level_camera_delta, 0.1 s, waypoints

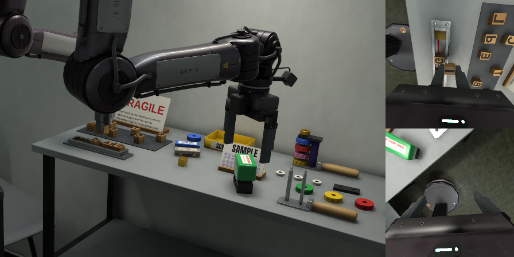R 143 357 1033, 0 100 0, 55 0 -84, 110. L -215 462 1430, 0 100 0, 45 -1 89, 25. Base. Camera 1329, 3 30 95, 100 -9 0

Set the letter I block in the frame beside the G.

R500500500500500500500 L460505491500499501475 B500500500
